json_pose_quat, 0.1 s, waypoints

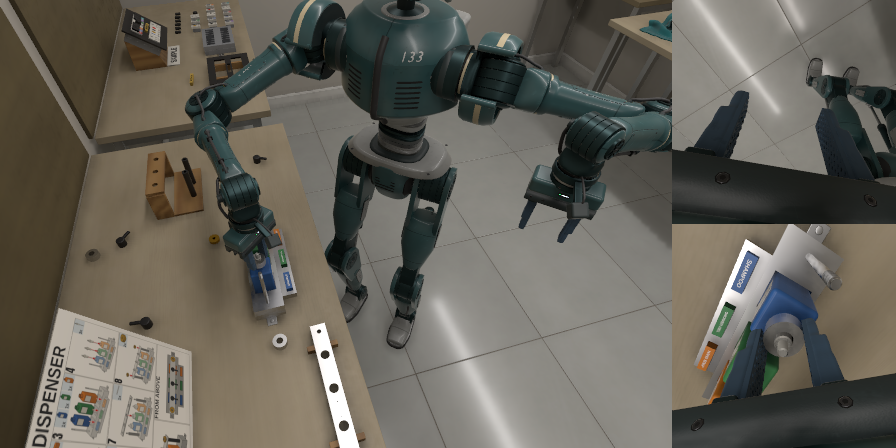R 501 -113 959, 0 -1 -100, 100 -3 0, 32. L 258 410 1109, 0 -1 -100, 0 -100 1, 60. Base. Camera 883 329 1687, -57 -35 -74, -50 87 -2
{"right": {"position": [0.501, -0.113, 0.959], "rotation": [0.002, 0.718, 0.696, -0.002], "gripper": 0.032}, "left": {"position": [0.258, 0.410, 1.109], "rotation": [0.003, 1.000, 0.001, -0.001], "gripper": 0.060}, "base": [0.000, 0.000, 0.000]}

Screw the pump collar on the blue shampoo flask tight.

{"right": {"position": [0.501, -0.112, 0.959], "rotation": [0.001, 0.905, 0.426, -0.003], "gripper": 0.031}, "left": {"position": [0.258, 0.410, 1.108], "rotation": [0.002, 1.000, -0.003, -0.002]}, "base": [0.000, 0.000, -0.001]}
